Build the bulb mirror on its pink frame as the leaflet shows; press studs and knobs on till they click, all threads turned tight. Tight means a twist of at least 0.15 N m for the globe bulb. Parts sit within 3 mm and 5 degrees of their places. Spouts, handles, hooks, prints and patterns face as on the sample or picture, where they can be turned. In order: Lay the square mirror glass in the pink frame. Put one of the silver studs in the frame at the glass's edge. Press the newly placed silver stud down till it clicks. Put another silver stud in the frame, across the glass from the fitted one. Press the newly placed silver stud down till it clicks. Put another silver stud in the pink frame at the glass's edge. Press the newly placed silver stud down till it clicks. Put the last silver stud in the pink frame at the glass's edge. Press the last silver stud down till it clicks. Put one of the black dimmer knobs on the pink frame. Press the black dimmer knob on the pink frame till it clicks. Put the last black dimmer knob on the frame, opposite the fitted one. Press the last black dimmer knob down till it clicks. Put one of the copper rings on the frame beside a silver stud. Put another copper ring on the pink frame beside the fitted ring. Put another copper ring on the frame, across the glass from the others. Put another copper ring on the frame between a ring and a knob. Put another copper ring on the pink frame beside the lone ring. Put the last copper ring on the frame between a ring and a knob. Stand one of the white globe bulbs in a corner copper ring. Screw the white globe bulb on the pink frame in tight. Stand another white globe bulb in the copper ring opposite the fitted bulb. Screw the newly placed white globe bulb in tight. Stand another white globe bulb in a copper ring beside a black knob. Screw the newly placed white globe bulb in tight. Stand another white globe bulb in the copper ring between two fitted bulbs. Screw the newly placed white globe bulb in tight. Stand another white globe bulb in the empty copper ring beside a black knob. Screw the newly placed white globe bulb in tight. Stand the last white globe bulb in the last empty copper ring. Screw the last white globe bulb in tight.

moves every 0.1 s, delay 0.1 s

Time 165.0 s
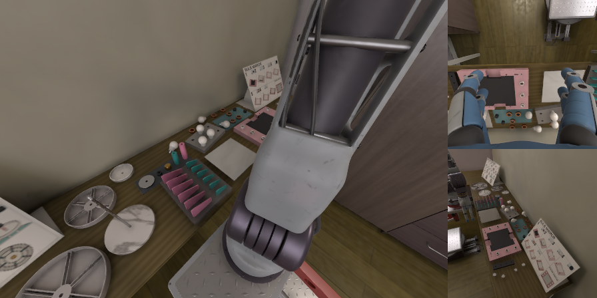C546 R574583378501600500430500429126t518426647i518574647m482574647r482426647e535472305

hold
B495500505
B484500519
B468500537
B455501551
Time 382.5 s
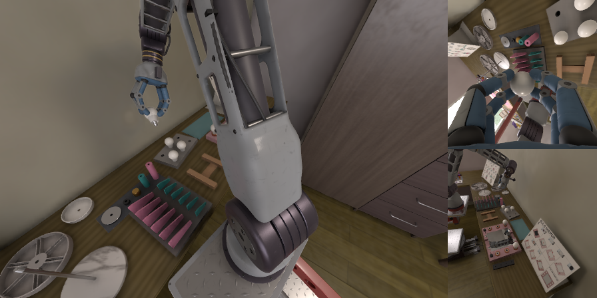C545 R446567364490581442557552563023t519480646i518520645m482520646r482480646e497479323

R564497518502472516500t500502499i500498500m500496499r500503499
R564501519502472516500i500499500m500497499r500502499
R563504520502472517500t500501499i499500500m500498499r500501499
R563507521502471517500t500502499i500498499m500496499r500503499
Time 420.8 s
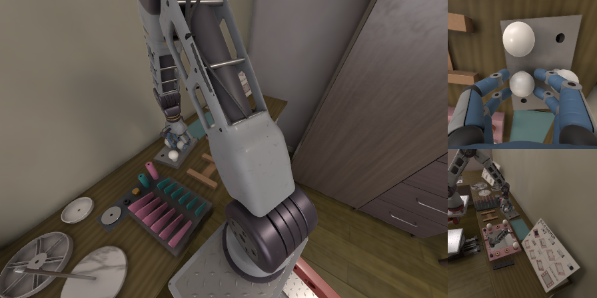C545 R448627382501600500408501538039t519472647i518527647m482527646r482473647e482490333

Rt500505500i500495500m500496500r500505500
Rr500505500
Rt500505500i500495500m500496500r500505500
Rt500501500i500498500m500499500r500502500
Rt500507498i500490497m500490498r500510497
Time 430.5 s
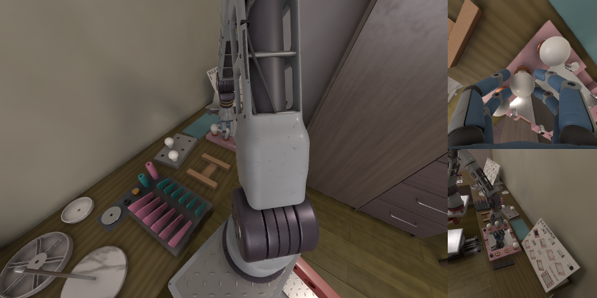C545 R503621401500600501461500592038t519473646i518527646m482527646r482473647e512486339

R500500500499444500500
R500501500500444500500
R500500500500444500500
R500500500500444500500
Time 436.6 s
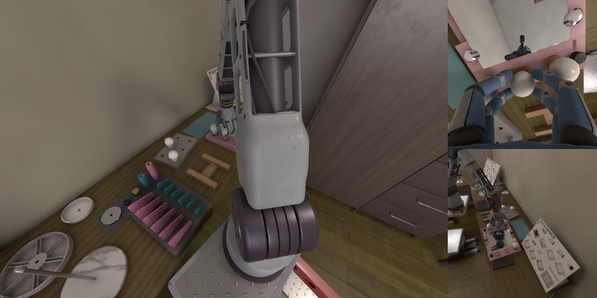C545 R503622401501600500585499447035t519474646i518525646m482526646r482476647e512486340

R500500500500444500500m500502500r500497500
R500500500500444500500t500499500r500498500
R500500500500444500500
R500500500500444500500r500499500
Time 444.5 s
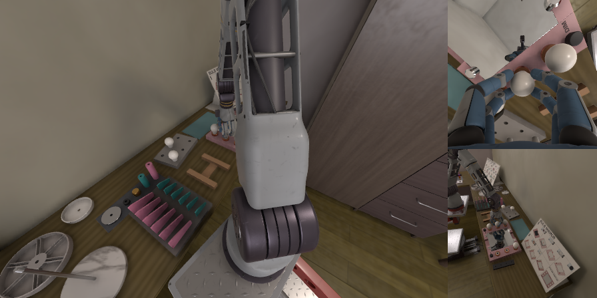C545 R504622401500600500547500412028t519478646i518522646m482522646r482478647e512486340

R500500500500446500500t500495499i500504499m500504499r500497499
R500500500500446500500t500498500r500498500
R500500500500446500500i500502500m500502500r500498500
R500500500500445500500t500500501i500501501m500501501r500498501
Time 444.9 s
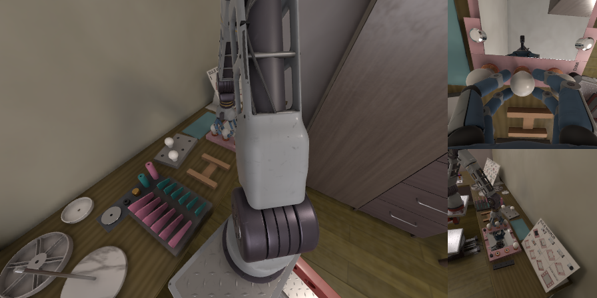C545 R504622401501600500599500483035t519474646i518526646m482526645r482475646e512487340

R500500500500445500500t500499501i500501501m500501501
R500500500500446500500i500501501m500501501
R500500500500446500500r500499500
R500500500500445500500
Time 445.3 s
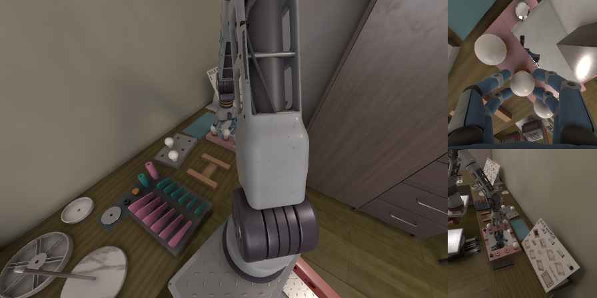C545 R504622401501600500580499560038t519473647i518527647m482527646r482473647e512486340

R500500500500445500500
R500500500500446500500
R500500500500446500500
R500500500500445500500
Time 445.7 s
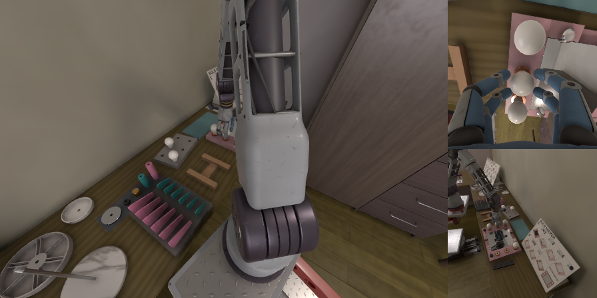C545 R503622401501600500510500599038t519473647i518527647m482527647r482473647e512486340

R500500500500445500500
R500500500500446500500
R500500500500446500500
R500500500499445500500
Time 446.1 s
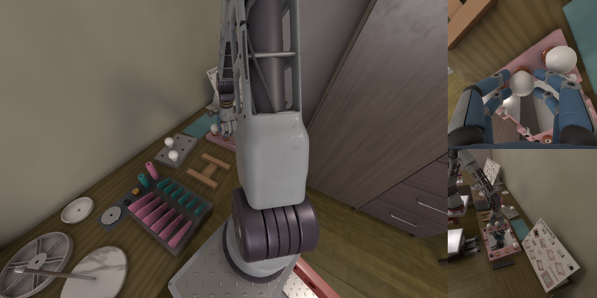C545 R503622401500600501442500581038t519473647i518527647m482527647r482473647e512486340

R500500500500445499500
R500501500500458500500
R500500500500480500500
R500500500
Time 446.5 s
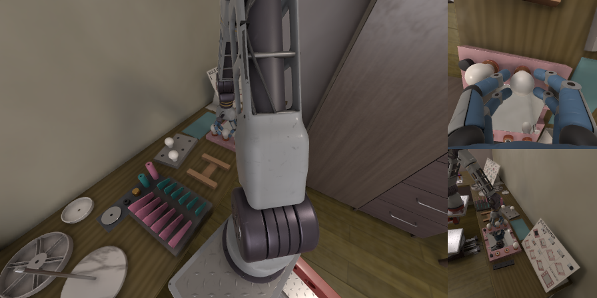C545 R504622401500600500404500527038t519473647i518527647m482527647r482473647e512487340

hold
hold
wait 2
R500501500
hold
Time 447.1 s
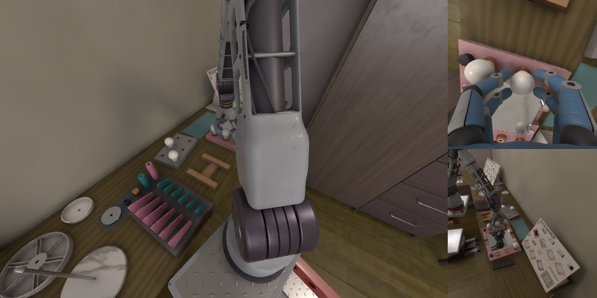C545 R503622401501600500403501526038t519473647i518527647m482527647r482473647e512487340

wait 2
Rt500503500i500496500m500497500r500503500
R501500500t500505500i500495500m500495500r500505500
R501500500500501500500t500505500i500495500
R500500500500506500500t500505500i500496500m500495500r500505500
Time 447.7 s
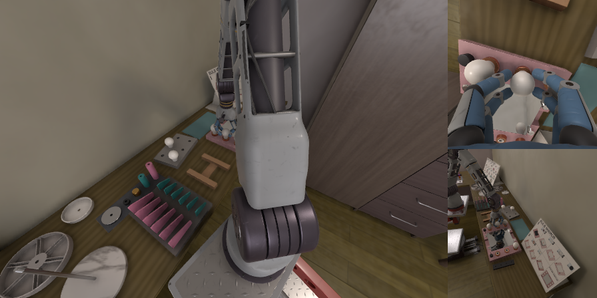C545 R504622401501600500403501526030t519477647i518523647m482523647r482477647e512487340

R500500500500526500500t500504499i500494499m500494499r500506499
R500500500500547500500t500510496i500484494m500485495r500515495
R500500500500556500500t500514494i500479491m500479492r500520492
R500500500500558500500t500512495i500481493m500482493r500517493
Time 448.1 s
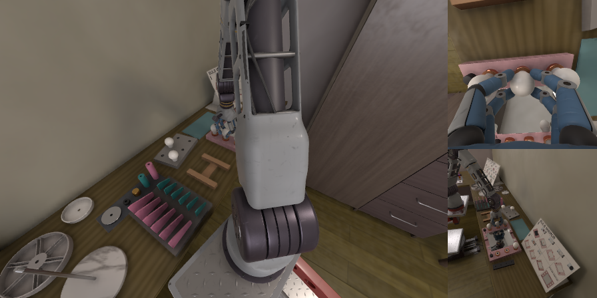C545 R504622401501600500443500582022t519481645i518519646m482519646r482481646e512487340

R500499500500558500500
R500499500500558500500t500512496i500481493m500482493r500518493
R500499500500558500500
R500499500500558500500t499511496i500482493m500483493r500517493
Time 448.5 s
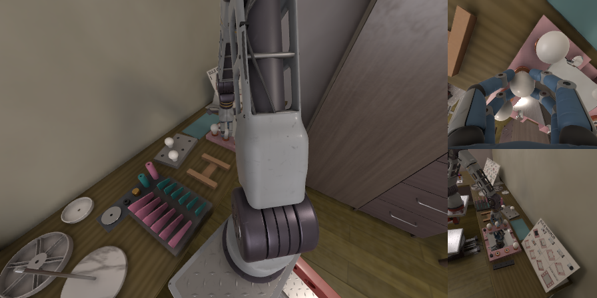C545 R504623401501600500515500599022t519481645i518519646m482519646r482481646e512487340

R500499500500558500500i500483494m500484494r500516494
R500499500500559500500t499510496i500484494m500485494r500515494
R500499500501559500500t500509497i500485495m500486495r500514495
R500499500501555500500
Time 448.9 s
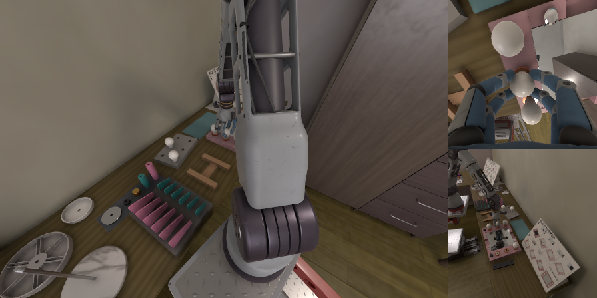C545 R504623401500600500591500542022t519481646i518519646m482519646r482481646e512487340

R500499500500541500500
R500499500500526500500
R500499500500519500500t499507498i500488496m500489496r500511496
R500499500500518500500t499505498i500491497m500492497r500508497
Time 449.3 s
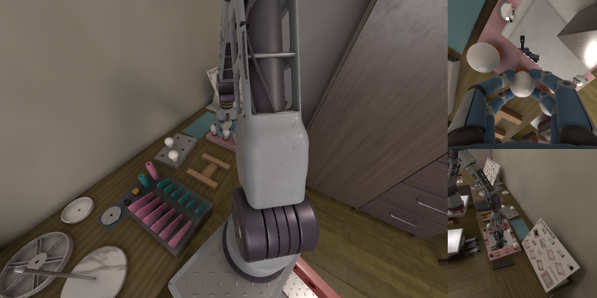C545 R504623401500600500600500506022t519481646i518519646m482519646r482481646e512487340

R500499500500518500500
R500499500500517500500i500492497
R500499500500517500500t500507498i500490497m500490497r500510497
R500499500500517500500t500508497i500488496m500489496r500512496
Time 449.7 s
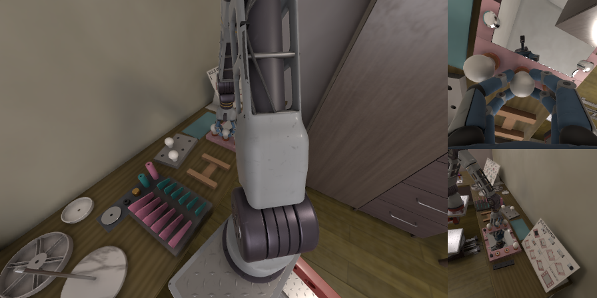C545 R504623401500600500598500480023t518480646i518519646m482520646r482480646e512487340

R500499500500517500500m500488496
R500499500500518500500
R500499500500518500500
R500499500500517500500t500508497i500487495
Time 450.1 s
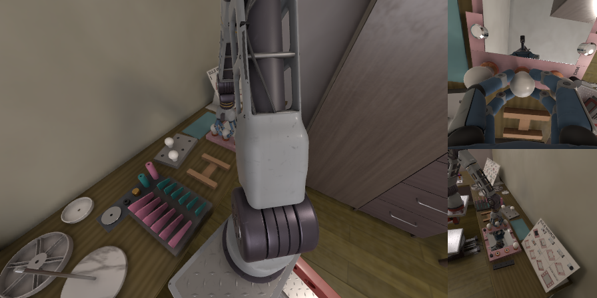C545 R504623401500600500588500452023t519480646i518519646m482520646r482481646e512487340

R500499500500517500500t500510497i500485495m500485495r500514495
R500499500500518500500t500511496i500483494m500483494r500516494
R500499500499518500500t500512495i500482493m500482493r500517493
R500499500499517500500t500511496i500483494m500483494r500517494
